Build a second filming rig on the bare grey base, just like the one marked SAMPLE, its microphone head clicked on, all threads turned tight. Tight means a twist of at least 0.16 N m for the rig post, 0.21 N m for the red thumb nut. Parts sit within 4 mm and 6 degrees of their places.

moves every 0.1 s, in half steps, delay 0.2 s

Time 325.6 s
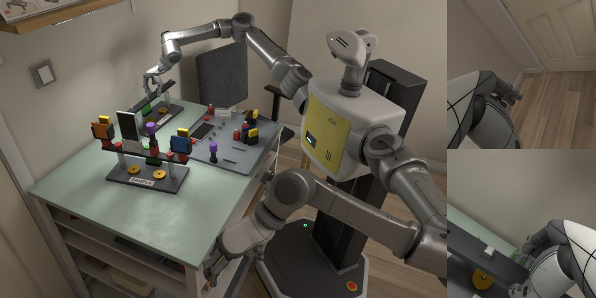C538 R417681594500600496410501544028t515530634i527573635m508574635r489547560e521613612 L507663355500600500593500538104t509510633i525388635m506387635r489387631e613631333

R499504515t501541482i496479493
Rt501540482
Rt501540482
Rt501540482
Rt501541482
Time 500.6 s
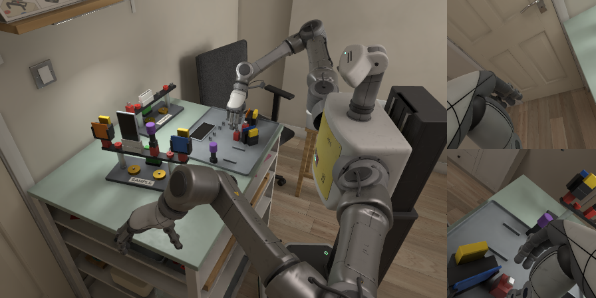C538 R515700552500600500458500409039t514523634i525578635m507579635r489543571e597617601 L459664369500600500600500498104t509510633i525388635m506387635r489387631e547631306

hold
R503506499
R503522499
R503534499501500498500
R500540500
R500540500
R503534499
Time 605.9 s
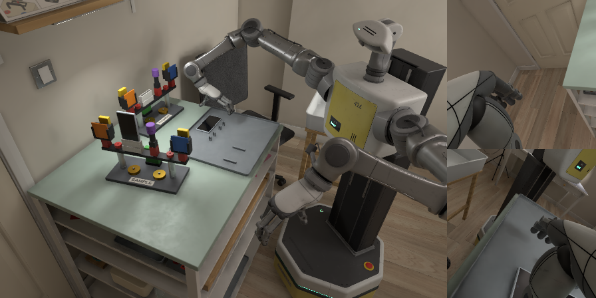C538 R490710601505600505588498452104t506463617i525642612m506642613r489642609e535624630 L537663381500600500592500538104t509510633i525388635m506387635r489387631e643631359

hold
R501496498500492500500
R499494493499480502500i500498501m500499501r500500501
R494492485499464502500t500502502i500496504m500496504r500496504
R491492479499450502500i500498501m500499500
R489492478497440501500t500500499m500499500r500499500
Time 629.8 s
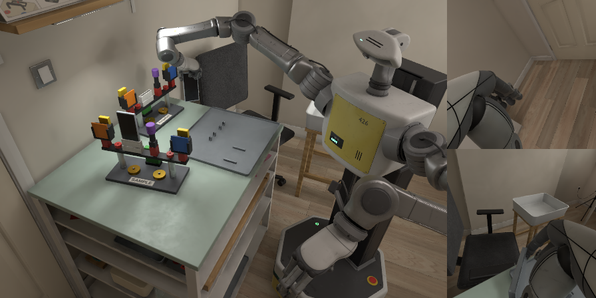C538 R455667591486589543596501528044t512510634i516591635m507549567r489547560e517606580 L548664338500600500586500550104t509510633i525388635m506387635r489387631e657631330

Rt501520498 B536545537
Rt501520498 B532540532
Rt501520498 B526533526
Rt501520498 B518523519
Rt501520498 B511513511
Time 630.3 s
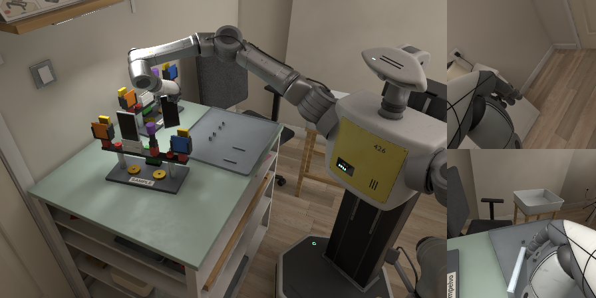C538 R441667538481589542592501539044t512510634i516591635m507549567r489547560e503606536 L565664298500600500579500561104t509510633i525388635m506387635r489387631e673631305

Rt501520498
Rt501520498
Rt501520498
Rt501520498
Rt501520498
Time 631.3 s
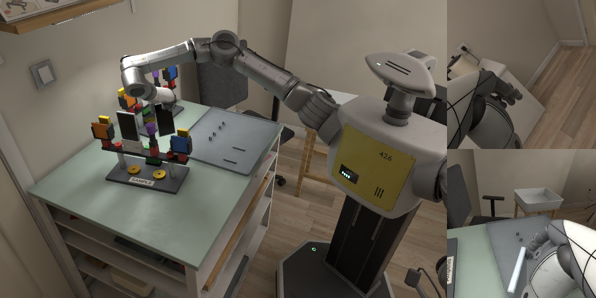C538 R439667531480589541591502541044t512510634i516591635m507549567r489547560e502606529 L567663294500600500578500562104t509510633i525388635m506387635r489387631e676631302

R499494506500498500500t501520498
R492490523502492501500t501520498
R485482544504484502500t501520498e507506517
R476474564503478504500t501520498
R470470579503474504500t501520498
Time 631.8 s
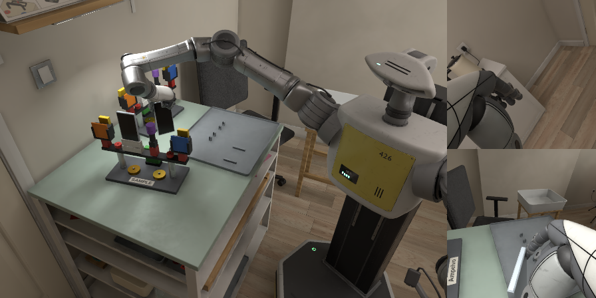C538 R437666536477589540588501547044t512510634i516591635m507549567r489547560e503606531 L567664293500600500578500562104t509510633i525388635m506387635r489387631e676631302

R467464585504470505500t501520498
R466462586506468506500t501520498e518506533
R465460585506470506500t501520498e519510531
R463460589506470506500t501520498e519512528
R464460590506470506500t501519498e519512528
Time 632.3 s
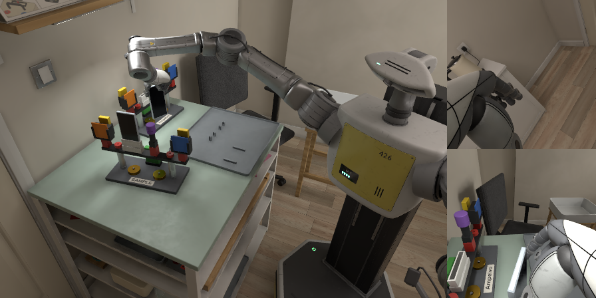C538 R427657558465587535573502568044t512510634i516591635m507549567r489547560e508608540 L567664294500600500578500562104t509510633i525388635m506387635r489387631e676631302

R466462586504470505500t501520498
R468466583503470506500t501520498
R473472570505474507500t501520498
R480478553503482506500t501519498
R487484532503488504500t500519498
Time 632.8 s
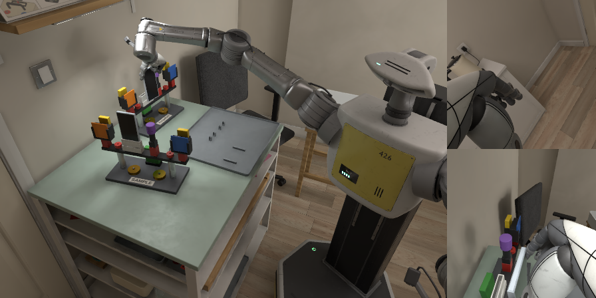C538 R417649580454585527553502585044t512510634i516591635m507549567r489547560e513610547 L567663294500600500578500562104t509510633i525388635m506387635r489387631e675631302

Rt500520498
R502494501t500520498
Rt500520498
R504496500t500520498
R498496504501500503500t500519498
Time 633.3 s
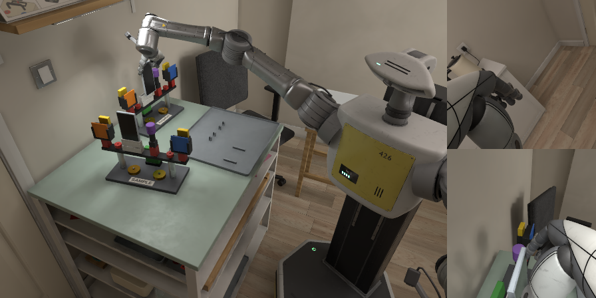C538 R415648584452584525549502587044t512510634i516591635m507549567r489547560e513611547 L567664294500600500578500562104t509510633i525388635m506387635r489387631e675631302

R484496507503500504500t500519498
R476498510503500506500t500520498
R476500510503500506500t500520498
R484502509504500505500t500520498
Rt500519498
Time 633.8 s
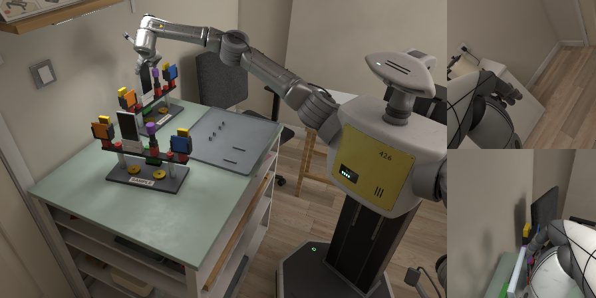C538 R410648586449582527549502587044t512510634i516591635m507549567r489547560e510611543 L567664294500600500578500562104t509510633i525388635m506387635r489387631e675631302

Rt500519498
R506494501499500502500t500520498
Rt500520498
R505498498t500520498
R505504498t500519498
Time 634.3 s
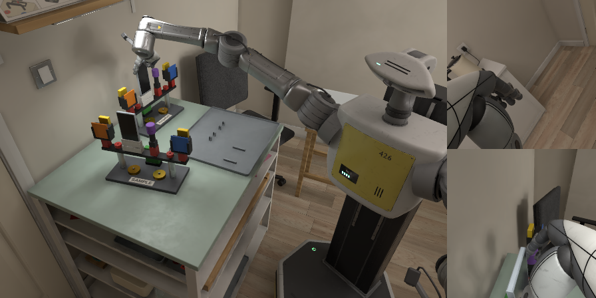C538 R409648587448581527549502587044t512510634i516591635m507549567r489547560e509611542 L567663294500600500578500562104t509510633i525388635m506387635r489387631e676631302

R505508498t500519498
R505508498t500520498
R504506500t500520498
Rt500520498
R502506501t500520499
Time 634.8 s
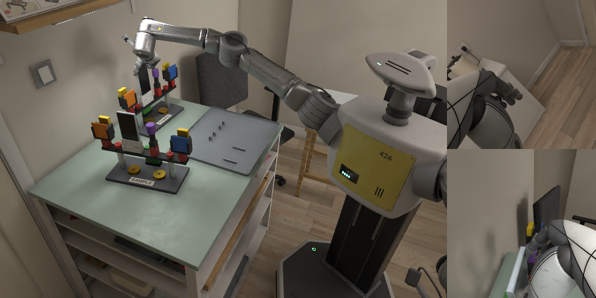C538 R409650586447580527549502587044t512510634i516591635m507549567r489547560e509611543 L568663293500600500578500562104t509510633i525388635m506387635r489387631e675631302

Rt500519499
Rt500520498
R501500503t500520498
R502490501t500520498
R508484498t500520498
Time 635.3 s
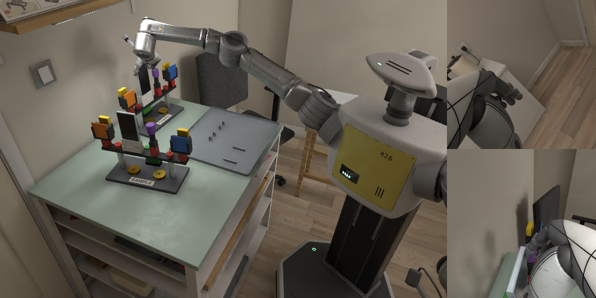C538 R409650586447581527549502587045t512509634i517591635m507549567r489547560e509611543 L568664293500600500578500562104t509510633i525388635m506387635r489387631e675631302

R521484491t500520498
R533486486t500520498
R535490485t500520498
R526494489t500520498
R513498493t500520498
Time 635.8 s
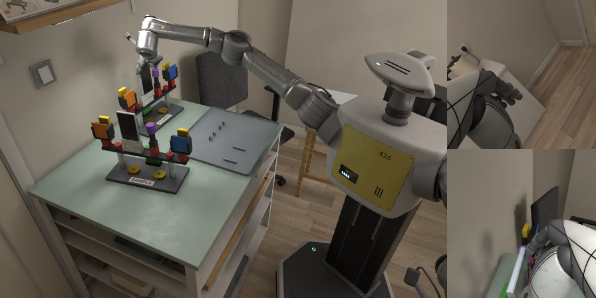C538 R414647584448581527549502587045t512509634i516591635m507549567r489547560e514612549 L567663294500600500578500562104t509510633i525388635m506387635r489387631e676631302

Rt500520498
Rt500520498
Rt500520498i502481499
Rt500520498
Rt500520498
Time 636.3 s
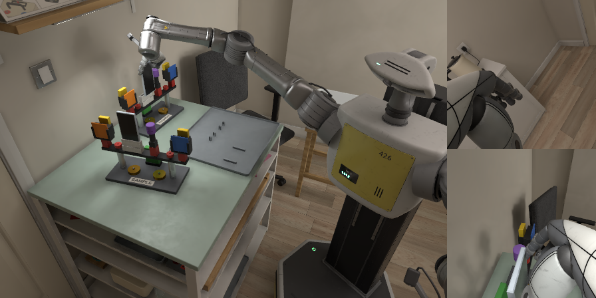C538 R415648584448581527549502587045t512510634i516591635m507549567r489547560e515612550 L567663294500600500578500562104t509510633i525388635m506387635r489387631e675631302

R505494498t500520498
Rt500520498
Rt500519498
Rt500519498
Rt500519498
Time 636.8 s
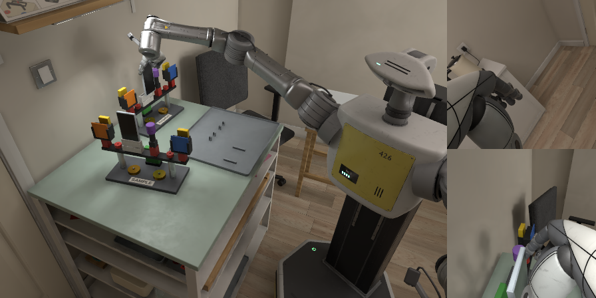C538 R415647583448581527549502587044t512510634i517591636m507549567r489547560e515612550 L567663294500600500578500562104t509510633i525388635m506387635r489387631e675631302

R502496501t500519498
R492496507t500519498
R478498511502500501500t500519498
R474502513t500519498
R477504513t500519498
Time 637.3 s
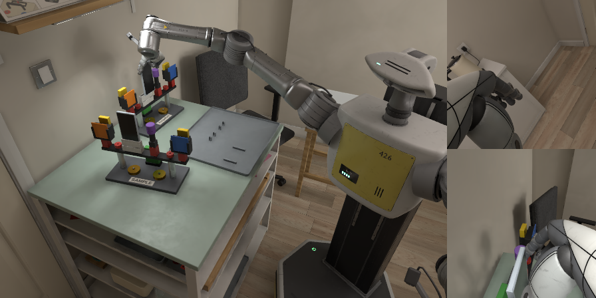C538 R412648585448581527549502587044t512510634i517591636m507549567r489547560e513611547 L567663294500600500578500562104t509510633i525388635m506387635r489387631e675631302

R489500508501500503500t501520498
Rt501519498
Rt501519498
Rt501519498
Rt501519498
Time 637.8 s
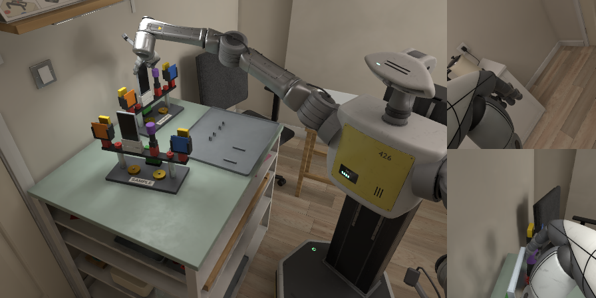C538 R409648587447580528549502587044t512510634i517591636m507549567r489547560e510611543 L567663294500600500578500562104t509510633i525388635m506387635r489387631e676631302

R503502499t501519498
R503506499500502500500t501519498
R504506500t501519498
R505506498t501519498
Rt501519498
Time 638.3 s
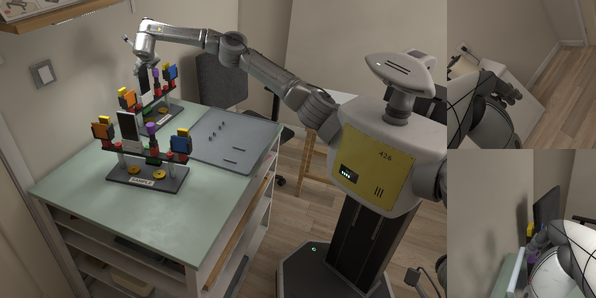C538 R409650587447580529549502587044t512510634i517591636m507549567r489547560e509611543 L567663294500600500578500562104t509510633i525388635m506387635r489387631e675631302

Rt501519498
Rt501519498
Rt501519498
R503498499t501519498
R503506499t501519498
R504516500t501519498
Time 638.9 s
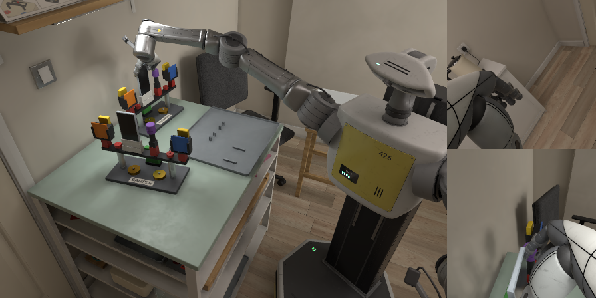C538 R409651587447580528549502587044t512510634i517591636m507549567r489547560e509612543 L567663294500600500578500562104t509510633i525388635m506387635r489387631e675631302

R504520500t501519498
R504518500t502519498
R505510498t502519498
R505502498t501516499i500484499
Rt500506500i500494500
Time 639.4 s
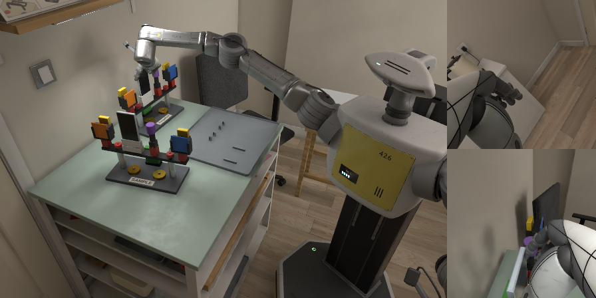C538 R409656587447580529549502587044t512510634i517591636m507549567r489547560e509613544 L567663294500600500578500562104t509510633i525388635m506387635r489387631e675631302

Rt500499500i500501500
hold
Ri500501500
Rt500499500i500501500
Rt500498500i500502500
Rt499494500i500506500m500499503r500499503
Rm500498507r500499505
Rt500497500m500498508r500499506
Rm500499508r500499505
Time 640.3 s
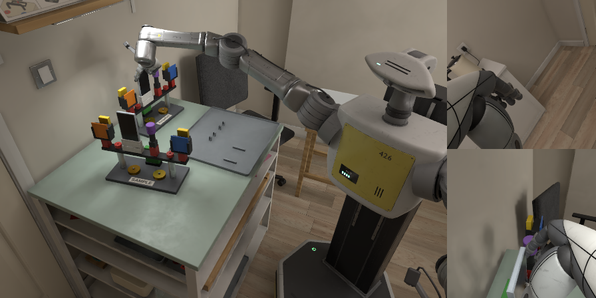C538 R409656587447580528549502587053t511504634i516597636m507548569r489546562e509613544 L567663294500600500578500562104t509510633i525388635m506387635r489387631e675631302

Rr500498505
Rm500500504r500498504
hold
hold
R503474499
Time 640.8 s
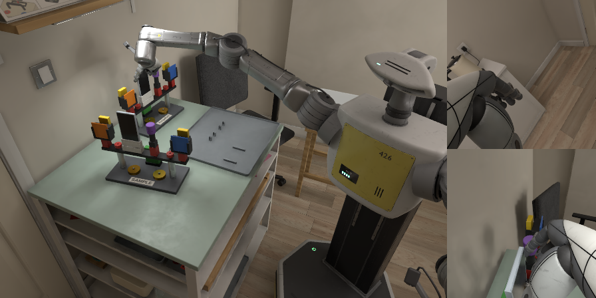C538 R409656587447580528549502587054t511503634i516599636m507547579r489544570e509613544 L567663294500600500578500562104t509510633i525388635m506387635r489387631e675631302

R503452499
R504440497
R507444499501498498500
R522462498498488495500
R541484495496478491500t500498500i500502500
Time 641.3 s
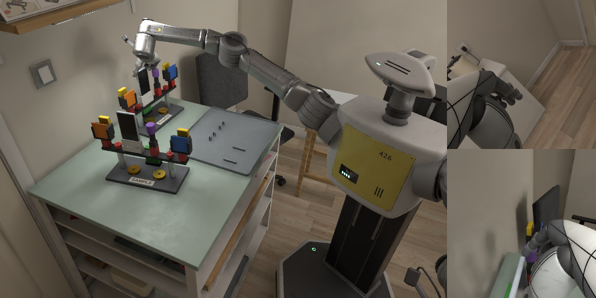C538 R409647587447580528549502587054t511503634i516599636m507547580r489543571e509611543 L567663294500600500578500562104t509510633i525388635m506387635r489387631e675631302

R565500494493464483500t499495500i500505500
R583508491493450476500t499494500i500506500
R596512487493442471500
R601512482496438470500i500502500
R602510481501436469500e577568556
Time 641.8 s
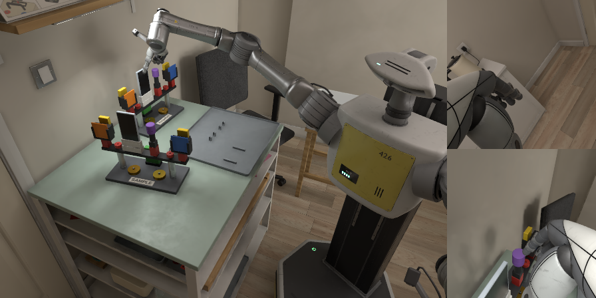C538 R424646584455589509520501598063t510497634i516605636m507547580r489543571e529622564 L567663294500600500578500562104t509510633i525388635m506387635r489387631e675631302

R600512480504436468500
R600514480507438467500e577532535
R600516480510438469500e581514531
R597514478513440473500e580500525
R587512479513446475500
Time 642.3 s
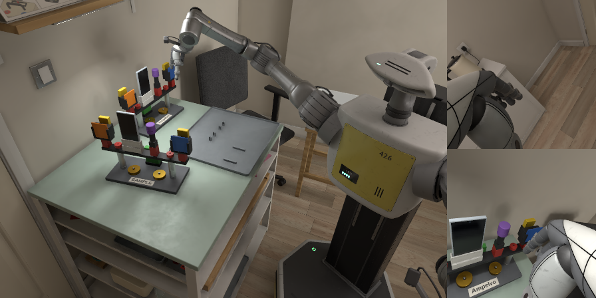C538 R453650577484599494459499591064t510496634i516606636m507547580r489543571e551635576 L567664294500600500578500562104t509510633i525388635m506387635r489387631e675631302

R566510484511460481500
R545506488507472488500
R524504493502486492500
hold
hold
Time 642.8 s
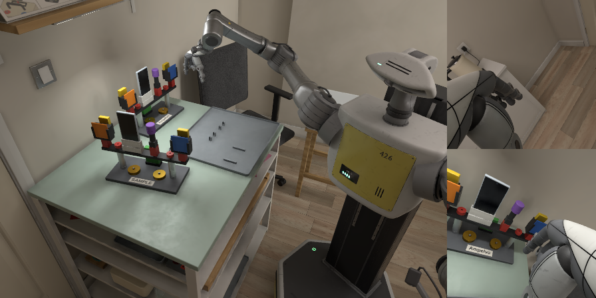C538 R469653574499600500432499573064t510496634i516606636m507547580r489543571e564636579 L567663293500600500578500562104t509510633i525388635m506387635r489387631e675631302

hold
hold
hold
R502498501
hold
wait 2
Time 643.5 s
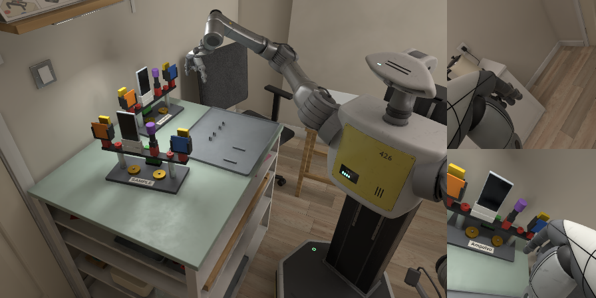C538 R469653574500600500432500573064t510496634i516606636m507547580r489543571e564635579 L567663294500600500578500562104t509510633i525388635m506387635r489387631e675631302

hold
hold
hold
hold
hold
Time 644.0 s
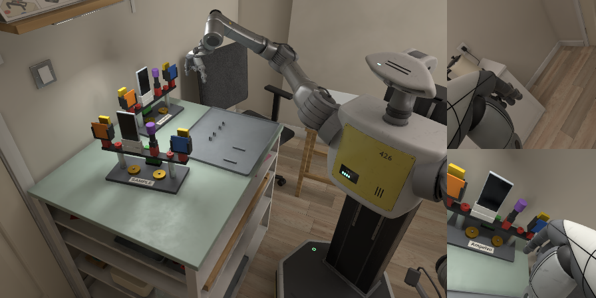C538 R469653574500600500432500573064t510496634i516606636m507547580r489543571e564635579 L567663294500600500578500562104t509510633i525388635m506387635r489387631e675631302

hold
hold
hold
hold
hold
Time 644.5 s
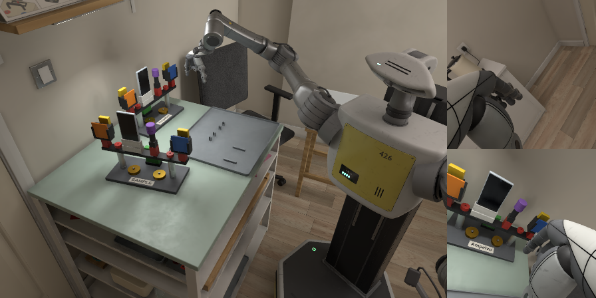C538 R469653574500600500432500573064t510496634i516606636m507547580r489543571e564635579 L567663294500600500578500562104t509510633i525388635m506387635r489387631e675631302

done
